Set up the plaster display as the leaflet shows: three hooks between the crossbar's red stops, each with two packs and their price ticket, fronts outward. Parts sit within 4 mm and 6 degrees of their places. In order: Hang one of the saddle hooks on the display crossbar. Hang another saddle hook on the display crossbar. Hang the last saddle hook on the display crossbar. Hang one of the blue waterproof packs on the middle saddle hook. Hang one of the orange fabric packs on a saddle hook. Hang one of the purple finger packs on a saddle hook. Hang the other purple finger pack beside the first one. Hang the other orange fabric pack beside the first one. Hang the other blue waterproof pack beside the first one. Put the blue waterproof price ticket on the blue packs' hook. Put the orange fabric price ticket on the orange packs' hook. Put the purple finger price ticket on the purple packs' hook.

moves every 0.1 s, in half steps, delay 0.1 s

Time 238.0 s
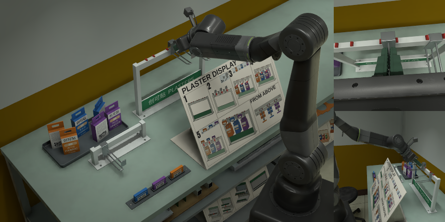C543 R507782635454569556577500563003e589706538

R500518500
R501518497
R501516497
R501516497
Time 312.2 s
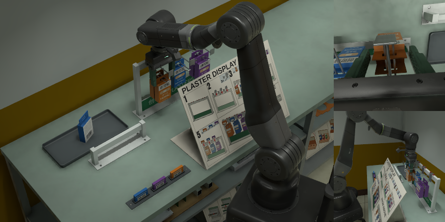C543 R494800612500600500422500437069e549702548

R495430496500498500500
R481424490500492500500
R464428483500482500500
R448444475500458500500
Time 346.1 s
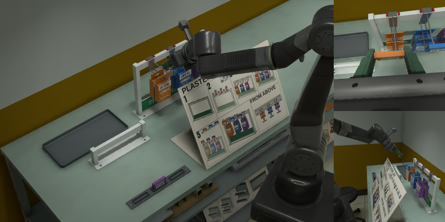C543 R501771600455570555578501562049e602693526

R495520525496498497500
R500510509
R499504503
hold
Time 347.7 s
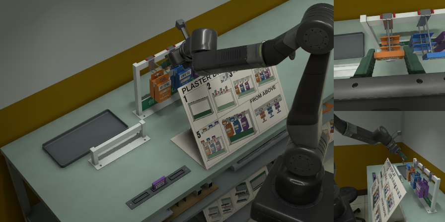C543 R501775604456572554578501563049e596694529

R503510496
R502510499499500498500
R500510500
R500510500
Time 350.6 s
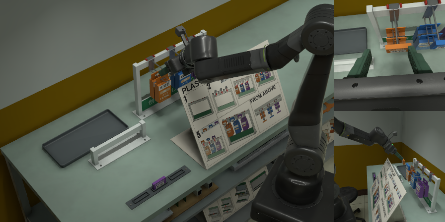C543 R499776595456572554578500563064e598693528

R446516411
R451530408
R463542409
R477560406
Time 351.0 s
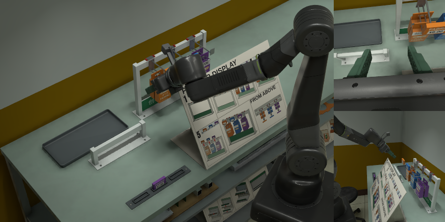C543 R489781576457572554578500563064e592694527

R488574402
R500584402
R508588405
R513590409497498499500
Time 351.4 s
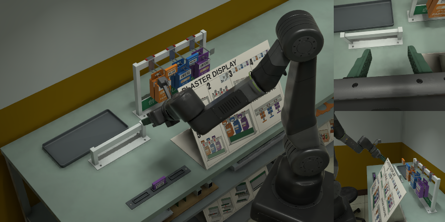C543 R487797555456572554578500563064e582695524

R516592412
R518592415
R516588419
R514576433
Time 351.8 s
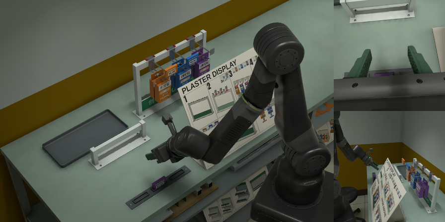C543 R490816536456572554577500563064e569699517

R511560449
R510540468
R507524483
R503512494
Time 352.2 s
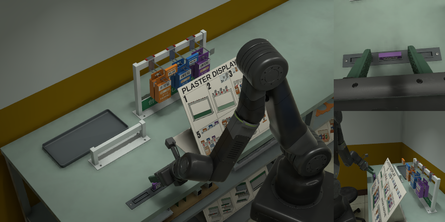C543 R492828526456572554577500563064e558705508

hold
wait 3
R502498504
hold
R502498504
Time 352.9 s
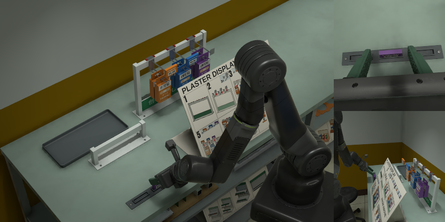C543 R492829526456572553577500563064e557706507

hold
R501498502
hold
R501500502
R500510504
R498524508
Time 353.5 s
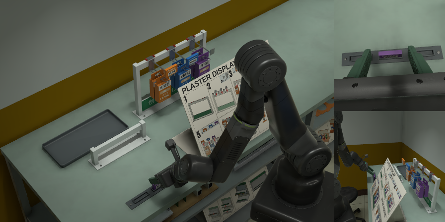C543 R492829526456572553577500563064e557705508

R494538510
R492544511
R492540511
R496530509
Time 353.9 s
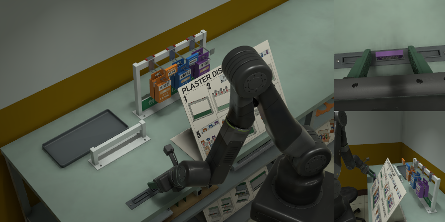C543 R490837528456572553577500563064e549710507

R500514504
hold
hold
R501498502500500500476
hold
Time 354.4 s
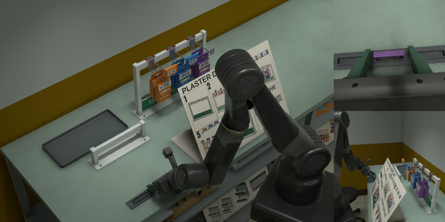C543 R490840529456573553577500563064e545712508

hold
hold
hold
hold
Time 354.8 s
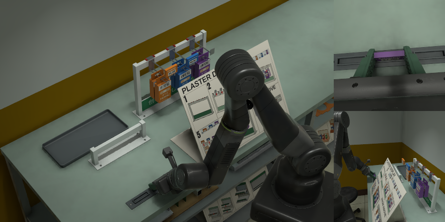C543 R490840529456573553577500563049e545712508

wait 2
R503490501
R503478501
R506468506498498501500
R510462515496496502500
R520448528495494503500
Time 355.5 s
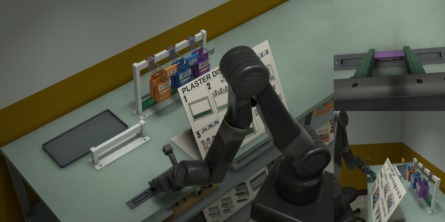C543 R490836529456573553577500564049e549710509

R530432539494492506500
R538414550494492510500
R543404559494492514500
R544400565496492518500
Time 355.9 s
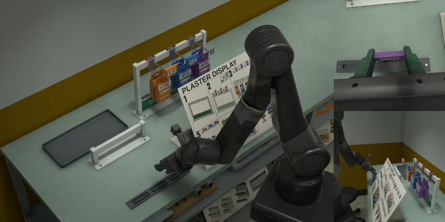C543 R495822537450573547573506568049e567700519

R545400567499490519500
R547400566501492520500
R546400569506494520500
R546402573509496518500
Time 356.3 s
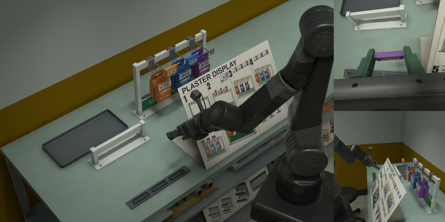C543 R505800551437566542567518572049e601693526

R547408579513500516500
R545416585515504510500
R544424590516508505500
R542434600515510499500e510512434
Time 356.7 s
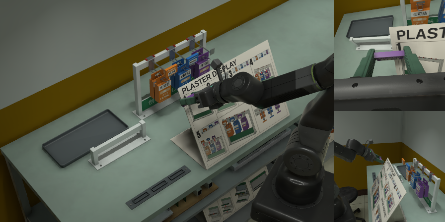C543 R515780568430555546564519575049e625696515

R542446609512512493500
R543464618508514489500
R541482623503514485500
R537494628500512482500
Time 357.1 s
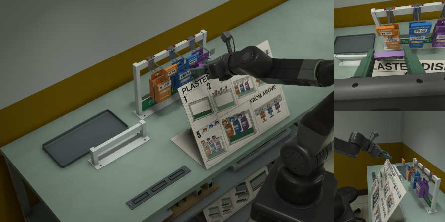C543 R524768590436553556570510571049e623697504

R535504629495510482500
R535512624491510482500
R533520616492508484500
R525524598491506487500
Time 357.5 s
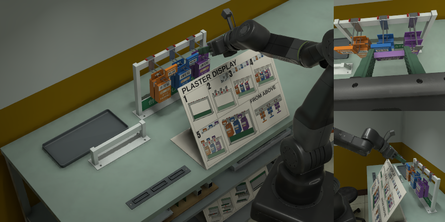C543 R532768617448562558576502565049e609694514

R518526576492504489500
R510522549494502492500
R504516525495500496500
R502508508
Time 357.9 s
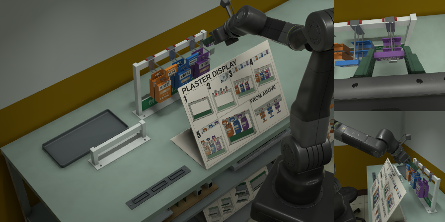C543 R537773635455570555577500563049e602693529

hold
R499500498
hold
hold
hold
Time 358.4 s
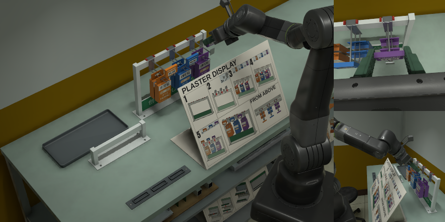C543 R537775636455571555577500563049e602693531

R498500496
R497500495
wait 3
R501500497
R504502495
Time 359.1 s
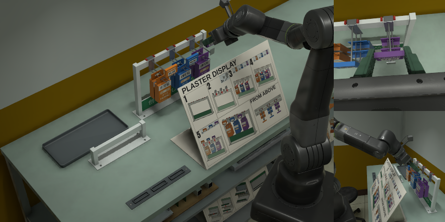C543 R537775635455571555577500563049e602693531

R506504494
R505506493
R503508496
R501510497
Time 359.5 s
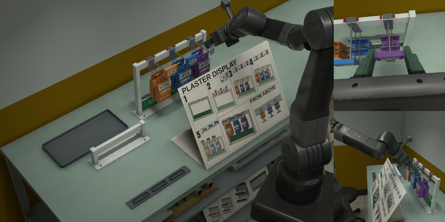C543 R538776634455571555577500563049e602693530

R500512500
R499512498
R499512498
R499512498
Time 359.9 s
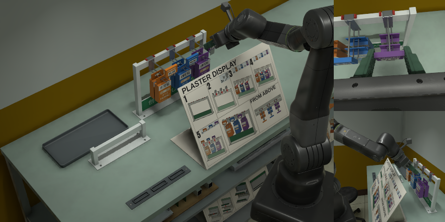C543 R538778634455571555577500563049e602693531

R500510500
R500510500
R500510500
R499510498
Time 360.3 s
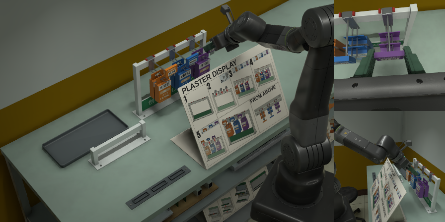C543 R538781634455571555577500563049e601693533

R499506498
hold
R502500499
hold
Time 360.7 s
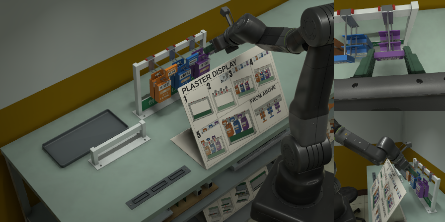C543 R538782634455571555577500563049e601693534

hold
R499500498500500500515
hold
hold
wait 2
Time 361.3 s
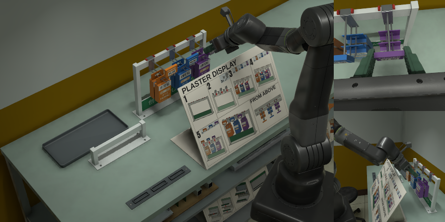C543 R538782634455571555577500563063e601693534

hold
R501496497
R504490495
R506478490
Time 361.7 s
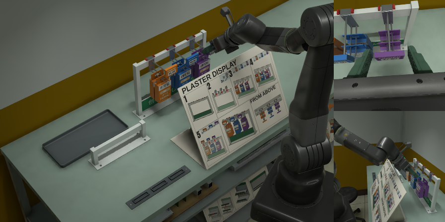C543 R538782634455571555577500563064e601693533

R509460479
R507444467500496500540
R500432453501490502540
R493430445504486503540
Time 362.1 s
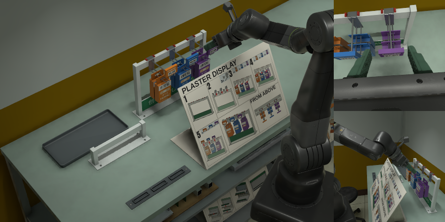C543 R539774630455571554577500564064e604693525

R493438449504486503540
R496452459502488504527
R498468474
R499482485
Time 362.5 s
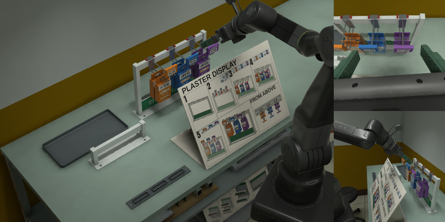C543 R538761620448568551570500571110e608694512

R499492494
hold
hold
hold
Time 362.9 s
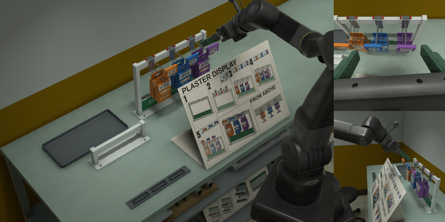C543 R538759618447568551570500572110e609695509

hold
hold
hold
hold
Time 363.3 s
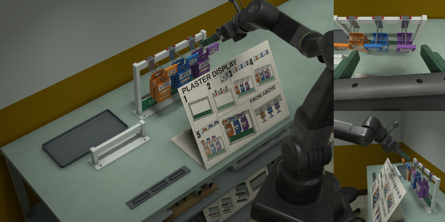C543 R538759618447568551570500572110e609695509

hold
hold
hold
hold
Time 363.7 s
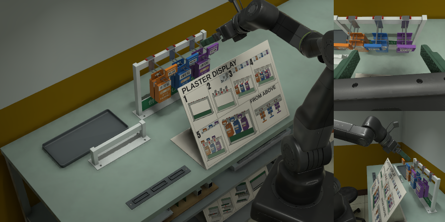C543 R538759618447568551570500572110e609695509

done
